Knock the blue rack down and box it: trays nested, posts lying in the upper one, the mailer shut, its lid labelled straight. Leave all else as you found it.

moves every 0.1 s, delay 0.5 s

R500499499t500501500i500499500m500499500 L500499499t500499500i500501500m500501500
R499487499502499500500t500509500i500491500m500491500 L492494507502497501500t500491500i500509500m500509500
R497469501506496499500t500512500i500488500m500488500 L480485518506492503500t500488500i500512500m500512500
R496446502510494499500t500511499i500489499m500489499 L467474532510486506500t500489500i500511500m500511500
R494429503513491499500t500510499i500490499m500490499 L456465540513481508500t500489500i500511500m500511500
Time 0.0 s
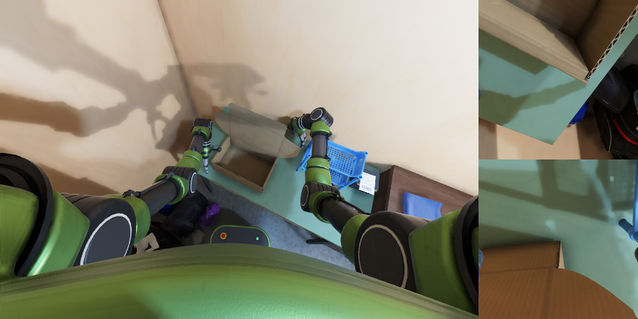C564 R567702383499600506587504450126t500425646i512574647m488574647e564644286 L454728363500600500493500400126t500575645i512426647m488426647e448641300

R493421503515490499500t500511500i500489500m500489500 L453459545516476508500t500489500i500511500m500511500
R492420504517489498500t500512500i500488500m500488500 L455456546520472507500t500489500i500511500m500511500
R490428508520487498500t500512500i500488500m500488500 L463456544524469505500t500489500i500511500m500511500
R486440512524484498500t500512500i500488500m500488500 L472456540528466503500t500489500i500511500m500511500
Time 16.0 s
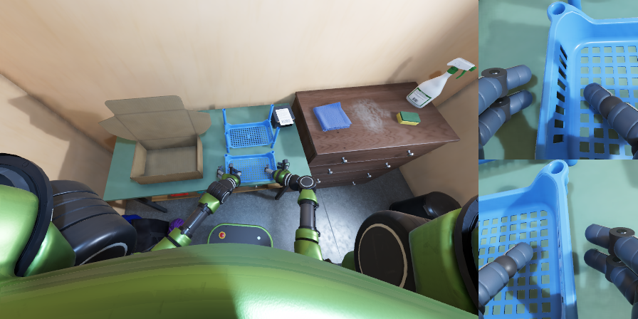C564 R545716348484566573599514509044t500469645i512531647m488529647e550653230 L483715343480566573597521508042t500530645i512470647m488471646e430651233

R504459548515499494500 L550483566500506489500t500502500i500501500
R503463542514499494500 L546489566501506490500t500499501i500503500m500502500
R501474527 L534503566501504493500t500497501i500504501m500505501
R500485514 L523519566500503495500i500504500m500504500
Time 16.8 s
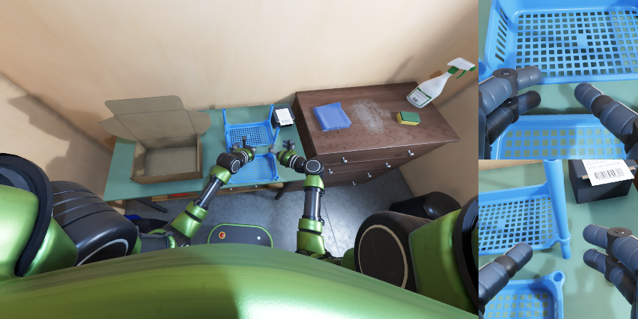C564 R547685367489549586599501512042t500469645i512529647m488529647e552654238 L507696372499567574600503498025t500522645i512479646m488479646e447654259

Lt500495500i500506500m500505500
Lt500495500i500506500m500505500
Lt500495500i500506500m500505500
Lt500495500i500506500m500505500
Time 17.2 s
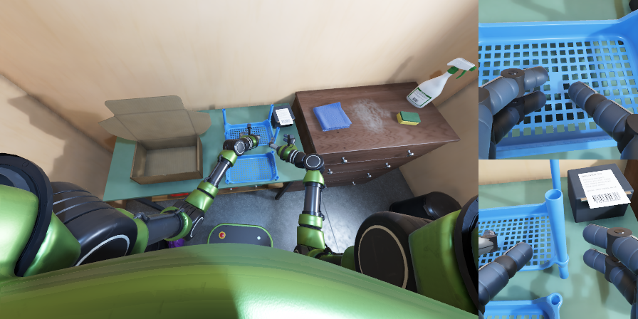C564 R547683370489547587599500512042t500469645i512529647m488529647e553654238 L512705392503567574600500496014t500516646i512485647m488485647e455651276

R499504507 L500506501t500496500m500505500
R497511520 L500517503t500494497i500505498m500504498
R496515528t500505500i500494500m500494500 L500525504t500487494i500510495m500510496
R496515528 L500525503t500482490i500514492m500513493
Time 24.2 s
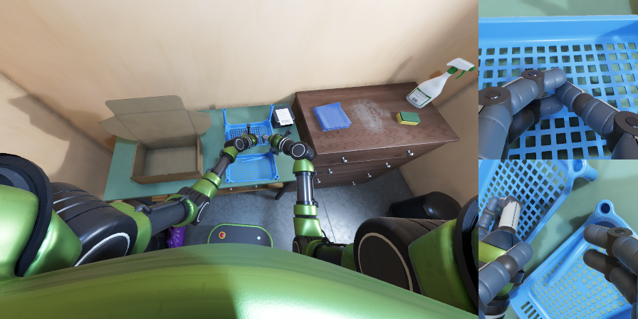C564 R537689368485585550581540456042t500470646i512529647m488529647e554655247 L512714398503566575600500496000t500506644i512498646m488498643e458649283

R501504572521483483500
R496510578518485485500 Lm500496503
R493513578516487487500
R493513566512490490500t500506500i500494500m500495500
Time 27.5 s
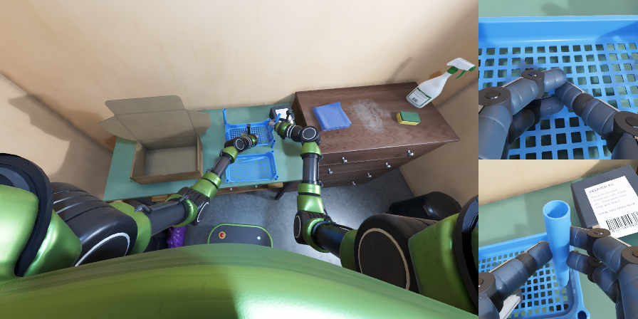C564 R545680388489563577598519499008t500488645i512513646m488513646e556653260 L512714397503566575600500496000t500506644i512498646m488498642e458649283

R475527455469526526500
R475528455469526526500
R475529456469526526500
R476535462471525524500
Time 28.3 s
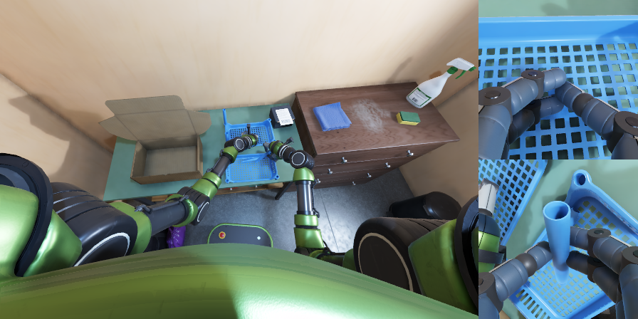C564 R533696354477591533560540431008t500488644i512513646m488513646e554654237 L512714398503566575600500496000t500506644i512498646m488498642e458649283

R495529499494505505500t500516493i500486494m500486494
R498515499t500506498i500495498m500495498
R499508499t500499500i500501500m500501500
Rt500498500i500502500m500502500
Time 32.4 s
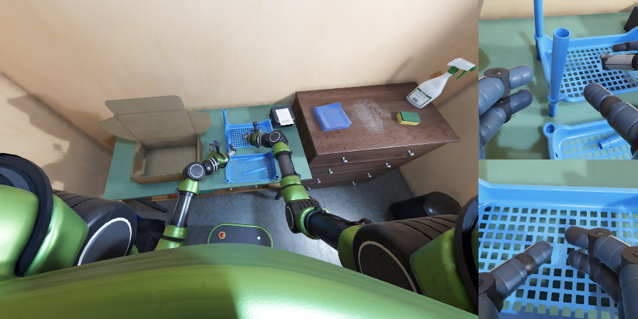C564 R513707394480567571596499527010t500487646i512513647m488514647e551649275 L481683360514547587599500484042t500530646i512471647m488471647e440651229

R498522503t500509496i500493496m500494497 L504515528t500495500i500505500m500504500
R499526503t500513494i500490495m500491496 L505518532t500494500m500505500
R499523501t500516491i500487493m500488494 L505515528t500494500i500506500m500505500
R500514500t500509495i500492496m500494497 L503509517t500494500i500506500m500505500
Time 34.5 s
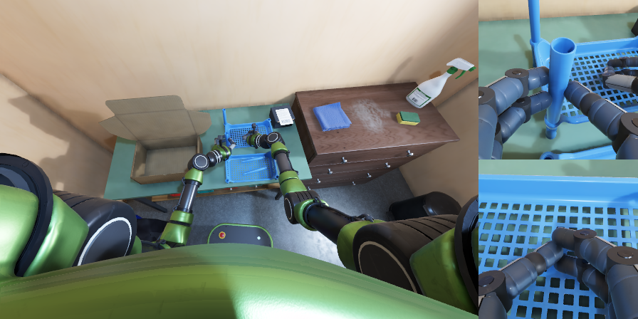C564 R513714398480566572596499527000t500495644i512504646m488502643e550647282 L482689373514547587599500484008t500512645i512486647m488489646e442654243

L510501488476485484500
Rt500501499 L513511486469480480500
L514517484465478477500
Rm500505503 L514520484464477476500
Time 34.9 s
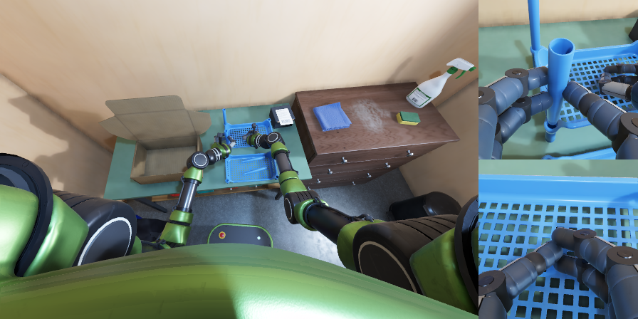C564 R513714398480566572596499527000t500495644i512503646m488502643e550647282 L482683373514547587599500484007t500512645i512486647m488489646e442654243

L514521484463477475500
L514522484463477475500
Ri500498499 L513522483463477475500
Rt500501500 L513523484463477476500t500479490i500523490
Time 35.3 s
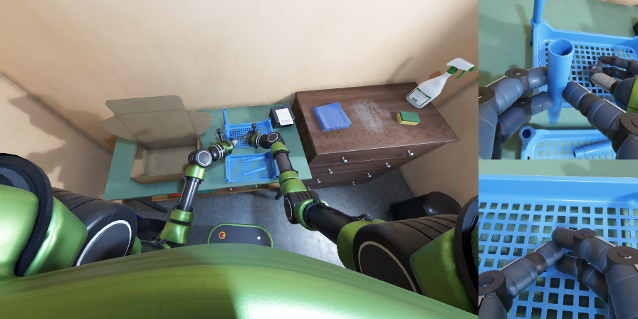C564 R513714398480566572596499527000t500495644i512503646m488502643e550647282 L485684369511566574598481503007t500512645i512486647m488489646e442654244

Rt500501500 L512526485464477477500
Rt500501500 L513533488466479478500
Rt500501500 L514543491471482481500
L514553495476485484500
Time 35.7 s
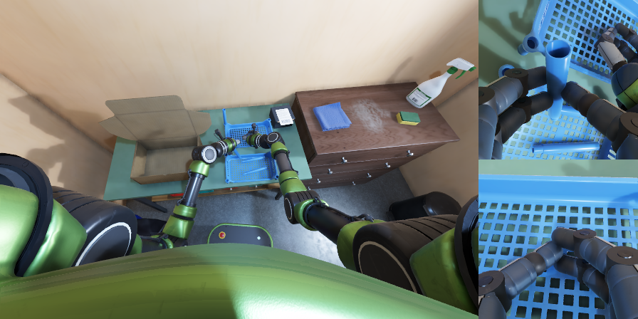C564 R513714398480566572596499527000t500495644i512503646m488503642e550647282 L490692363518589542582463543007t500511645i512485647m488489646e443654249

L511550498483489489500
Rt500500499 L507538499
L503522500t500489496i500512496m500508497
L501511500t500501500i500501500m500501500
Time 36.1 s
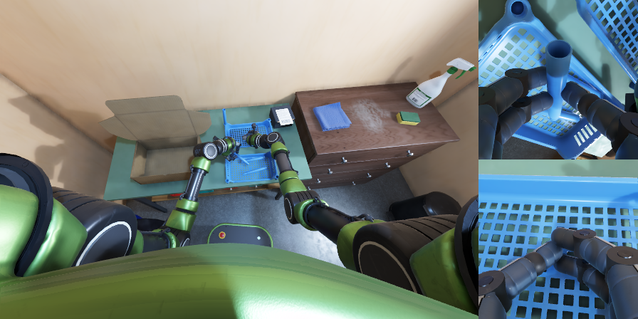C564 R513714398480566572596499527000t500495644i512503646m488503642e550647282 L495703358535593513560468573007t500511645i512485647m488489646e444655254

L500505500t500501500i500499500m500498500
Rt500501500 L500503500t500502500i500498500m500497500
Lt500503499i500497499m500496500
Lt500508500i500494499m500491500
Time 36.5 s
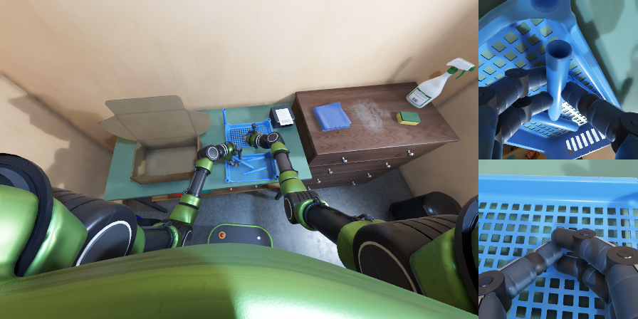C564 R513714398480566572596499527000t500495644i512503646m488502642e550647282 L498716357543590503550474583007t500511645i512485648m488489646e445654258

Lt500508500i500495499m500493500
Li500497499
Li500500499
Lm500499501
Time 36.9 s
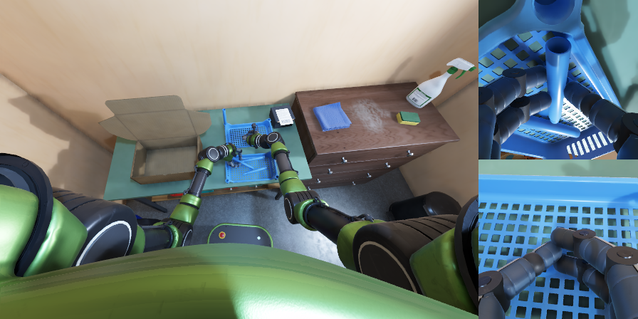C564 R513714398480566572596499527000t500494644i512503646m488502642e550647282 L498718357543590503549474583012t500514645i512483648m488487646e446654259

L500498500
L499488499501501501500
L497473499504503503500
L493454499510506508500
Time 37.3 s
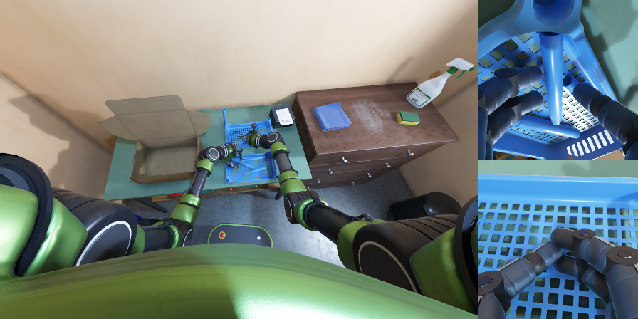C564 R513714398480566572596499527000t500494644i512503646m488502642e550647282 L498718357543590503549474583026t500522645i512479646m488479646e446654259

L489441500516510513500t500505500i500495500m500495499
L486442503521512519500t500508500i500492500m500492499
L485449508525512524500m500493500
L485460512528512528500
L485467516530511530500
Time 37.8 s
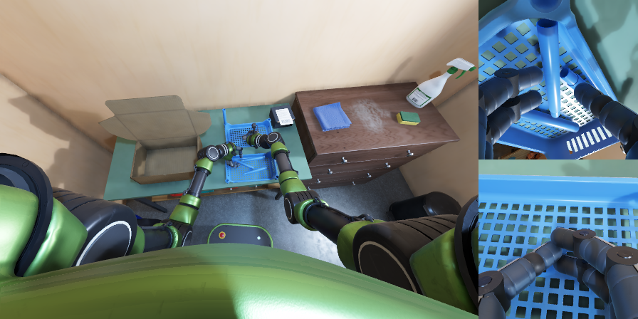C564 R513714398480566572596499527000t500494644i512503646m488502642e550647282 L497713357541591504551473581026t500522645i512479646m488479647e445654258

L486472518531511531500
L486475519531510532500
L486478524530510531500
L487483530528510529500
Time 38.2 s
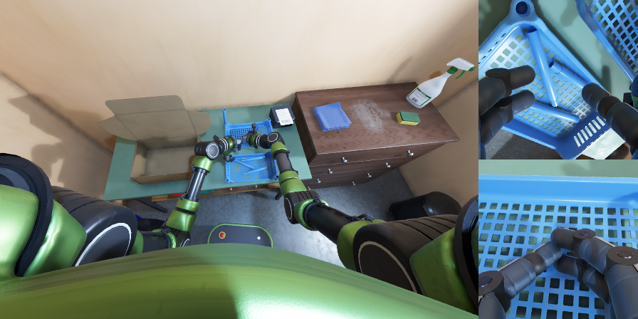C564 R513714398480566572596499527000t500494644i512503646m488502642e550647282 L492695359523595522567468567040t500529645i512472646m488472646e444655253

L488491542525509525500
L490498553522508522500
L491505565518507518500
L492509572516506516500
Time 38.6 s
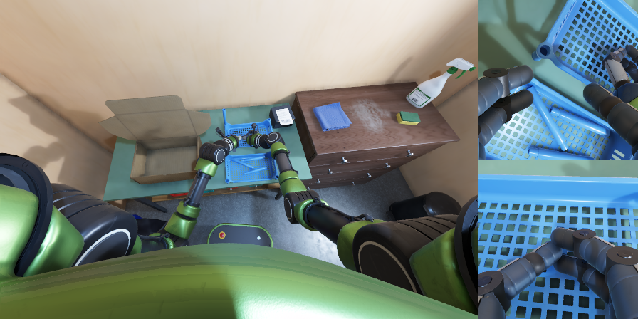C564 R513714398480566572596499527000t500494644i512503646m488502642e550647282 L486685367493583556586477546042t500530645i512471646m488472647e442654249

L492512574513505513500
L492513568511505511500t500497500i500504500m500504500
L492513553507503507500t500496500m500505500
L493511536t500496500i500505500m500505500
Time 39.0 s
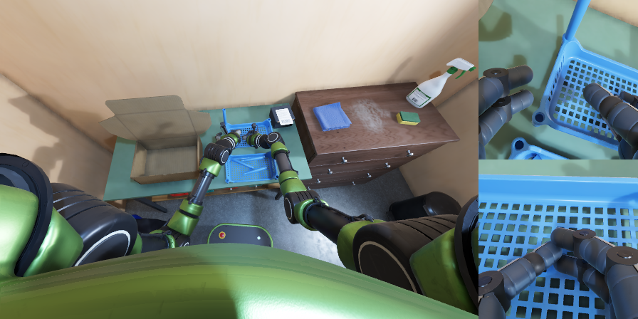C564 R513714398480566572596499527000t500494644i512503646m488503642e550647282 L483683383480562576594491532042t500530645i512471646m488472647e445655255

L496507520t500496500i500504500m500505500
L497504509t500496500i500504500m500505500
L499502504t500496500i500504500m500505500
L499501502t500496500i500504500m500505500
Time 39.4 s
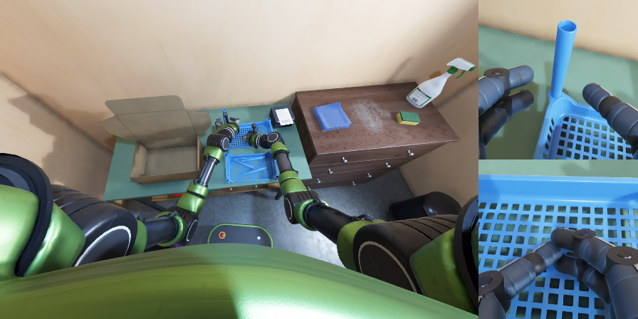C564 R512714398480566572596499527000t500494644i512503646m488502642e550647281 L480687405477548584596500527037t500528645i512473646m488474647e450653271

L500501502t500496500i500504500m500505500
Lt500496500i500504500m500505500
L500501501t500496500i500504500m500505500
Lt500496500i500504500m500505500
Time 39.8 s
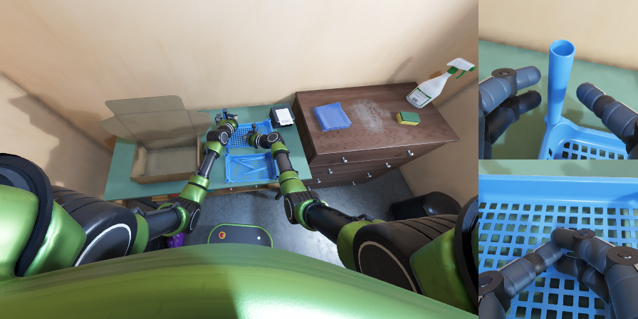C564 R513714398480566572596499527000t500494644i512503646m488502642e550647281 L479689410477547585596500526027t500523645i512478646m488480647e451652276

Lt500496500i500504500m500500499
Lt500496500i500504500m500500499
Lt500501500i500504500
Lt500499500i500501500m500501500
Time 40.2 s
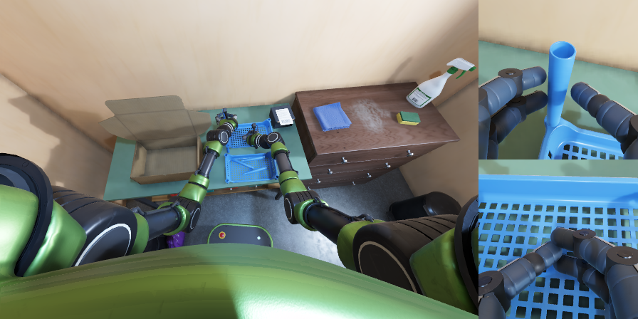C564 R513714398480566572596499527000t500494644i512503646m488502642e550647281 L479689410477547585596500526017t500518645i512483646m488485647e451651276

Lt500492497i500506498m500508498
Lt500483492i500513494m500514494
Lt500478489i500517492m500518492
hold
L501500500t500480490
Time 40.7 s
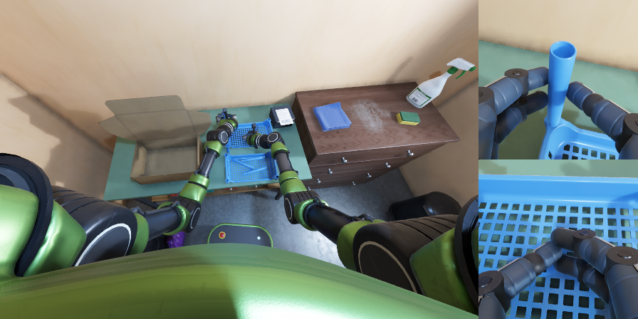C564 R513714398480566572596499527000t500494644i512503646m488502642e550647281 L479689411477547585596500526013t500516645i512486647m488485646e451651276

Li500516493
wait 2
L500494500
L500488500
L500478499
L501469496501500499500
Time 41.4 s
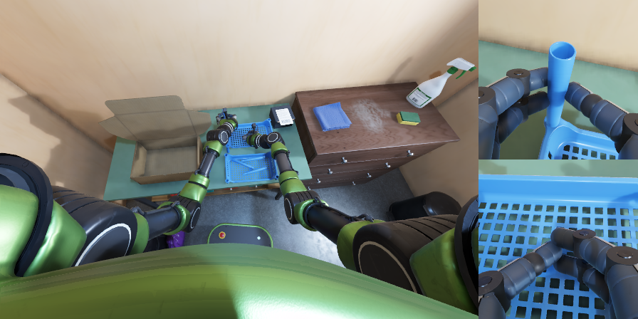C564 R513714398480566572596499527000t500494644i512503646m488503642e550647281 L479689411477547585596500526009t500513644i512488646m488486646e451651277

L503475475497499496500
L505482453492497492500
L507490432488495488500
L507495421486493486500
L509501419484492483500
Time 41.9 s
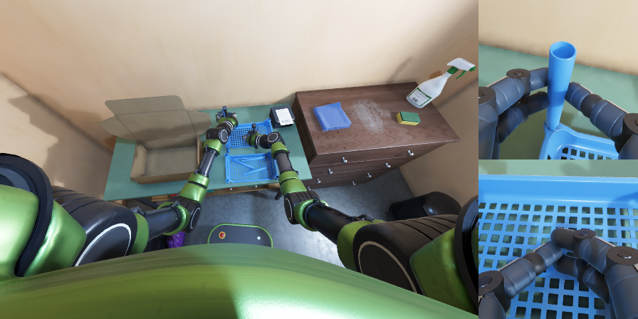C564 R513714397480566572596499527000t500494644i512503646m488502642e550647281 L479684410477547585596500526009t500513644i512488646m488487646e451652276

L510507424481491481500
L512514433477490477500
L514520443473489473500
L516526451470487470500
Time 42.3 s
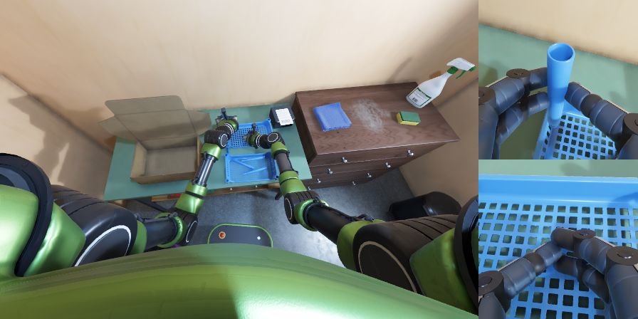C564 R512714397480566572596499527000t500494644i512503646m488502642e550647281 L481679396479556580595494529009t500513644i512488646m488487646e449653267

L517530456468486468500
L517532459467486467500
L517534461467486466500
L517539467469487468500
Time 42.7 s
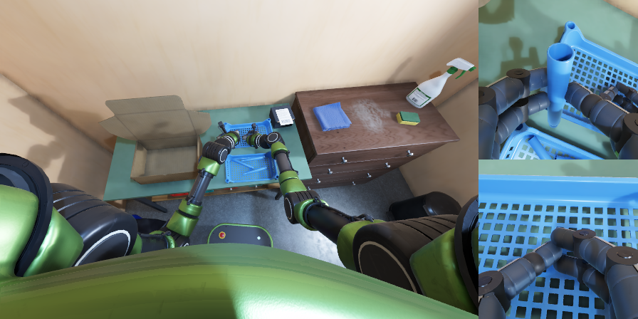C564 R513714398480566572596499527000t500494644i512503646m488502642e550647282 L485683370489579561588479543009t500513644i512488646m488487646e442654250

L517545473472488471500
L516553483477490477500
L514556492483492482500
L509546498489495489500t500481491m500518492
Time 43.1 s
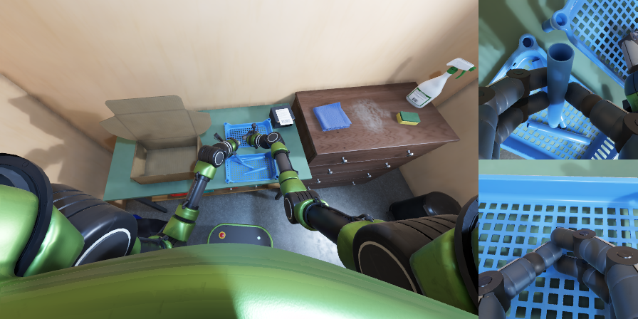C564 R513714398480566572596499527000t500494644i512503646m488502642e550647282 L491694355514594530569469565009t500513644i512488646m488487646e442654247

L505530500t500486494i500513495m500514495
L502516500t500495498i500504498m500505498
Lt500501500i500499500m500499500
L500504500t500502500i500498500m500498500
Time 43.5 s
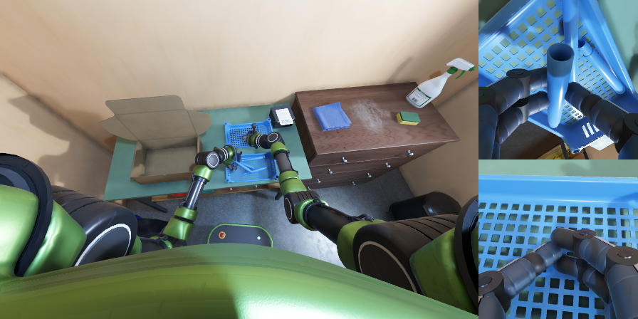C564 R513714398480566572596499527000t500494644i512503646m488502642e550647282 L496707348537593508554472580009t500513644i512488646m488487646e442654247

L500503500t500503500i500498500m500496500
Lt500503500i500497500m500496500
Lt500505500i500495499m500495500
Lt500504501i500495500
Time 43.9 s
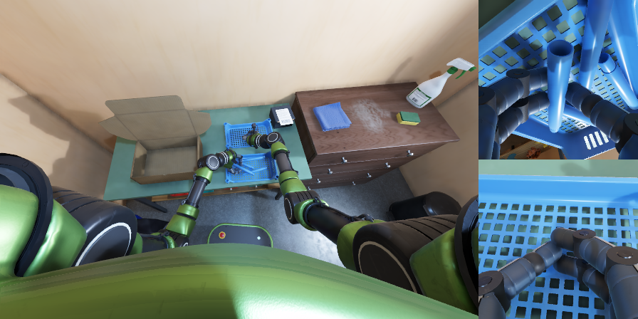C564 R513714398480566572596499527000t500494644i512503646m488502642e550647282 L498717348543590503549474583010t500514644i512487646m488486646e443654250

Lt500503501
Lt500502501
hold
R500506496 L499493500501501500500
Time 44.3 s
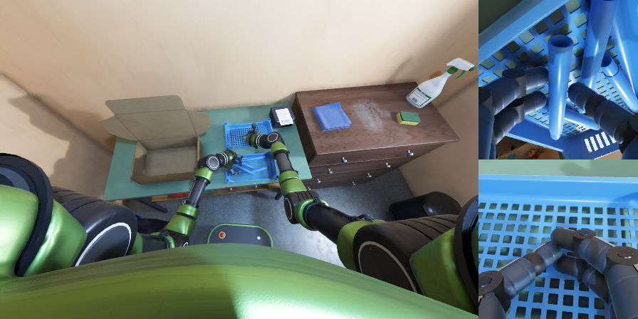C564 R513714398480566572596499527000t500494644i512503646m488502642e550647282 L498718348543590503549474583019t500518644i512483646m488482646e443654250

R500501496 L498481499502502502500
R502490492 L495464498507505505500
R506475485 L490448497513509510500
R515461475t500499500i500501500m500506502 L486446494518514514500t500509500i500492500m500492500
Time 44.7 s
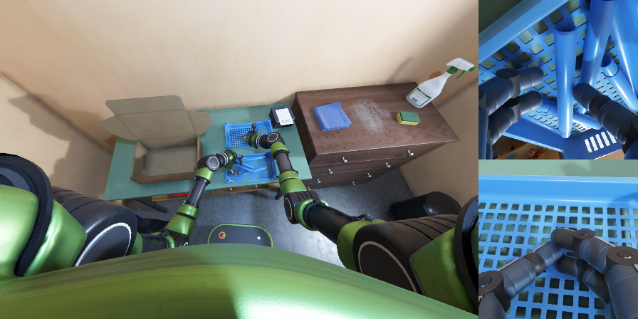C564 R513714398480566572596499527000t500494644i512503646m488502642e550647282 L498718348543590503549474583025t500521645i512480646m488479646e443654250

R527453462t500488502i500511501m500512502 L483457490522520518500
R537456451t500477502i500520501m500520502 L482475487524524520500i500493500
R542461445498501501500t500476501i500523501m500520501 L482491486525527522500
R543473441494503502500t500485500i500517500 L481501486526529523500
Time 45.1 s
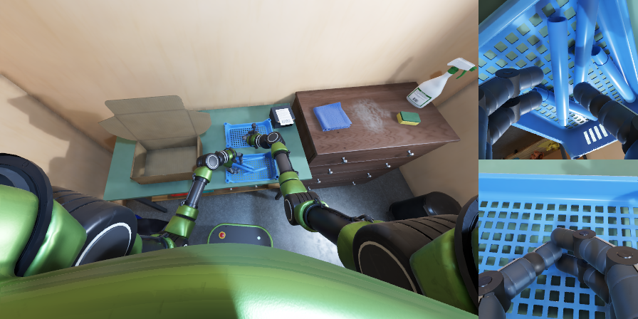C564 R513713396480567571596500527000t500494644i512503646m488505645e550648280 L497711347540591505552472580025t500521645i512479646m488479646e443654248

R542488438489506503500 L481506486526530523500
R541502434485508504500 L481507486525529522500
R540511431481510504500i500502500 L483507487522526520500
R538515433480510504500m500499500 L487505489517520515500
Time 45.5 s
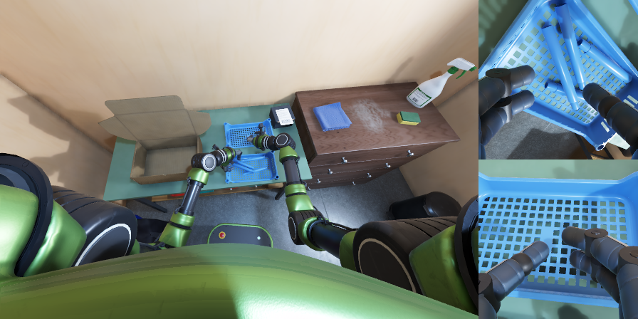C564 R523698382480567571596500527029t500475646i512519647m488523647e554653261 L491698344523594524577468555041t500530646i512471647m488472646e440653239

R534516438481510504500t500501500m500499500 L492503493511512509500
R526513453486508503500
R515508471491505502500
R507504486
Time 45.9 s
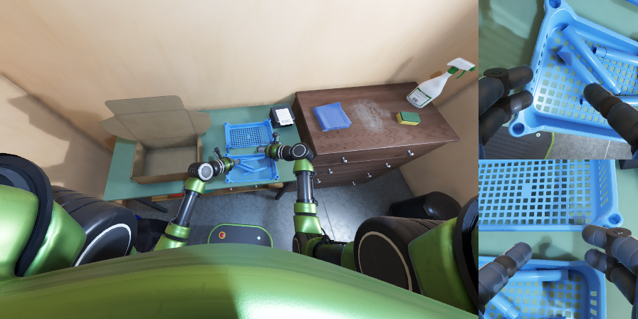C564 R535695365482574564598506521043t500469646i512528647m488530647e554654248 L485700341511590542595477523042t500530646i512471647m488471646e438652232

L500500500
hold
hold
hold
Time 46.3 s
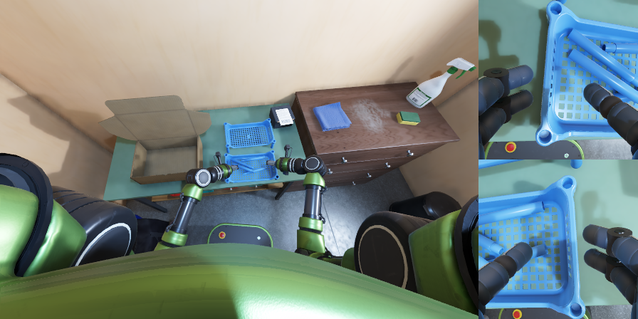C564 R545700346484585550599513509043t500469646i512529647m488529647e552654235 L482701339509585551599486507042t500530646i512471647m488471646e437650227

hold
hold
R500500499
L499499499
hold
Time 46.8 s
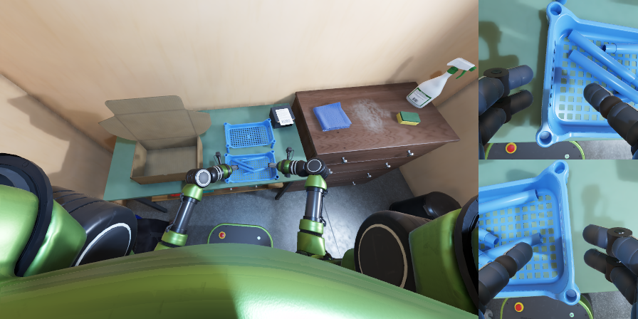C564 R546701344484586549599514508043t500469646i512529647m488529647e552654235 L482701339509585551599486507042t500530646i512471647m488471646e437650227

hold
L500500499
hold
R500502500 L500503500
R500515506 L499515506
R500529513 L498529513
R499534516 L497534515
R499530514t500505500i500496500m500495500 L498530513t500496500i500504500m500503500
R500519508t500509500i500493500m500492500 L498519508t500489500i500511500m500510500
R501508503t500506499i500495499m500495499 L498508503t500495499i500504499m500503500
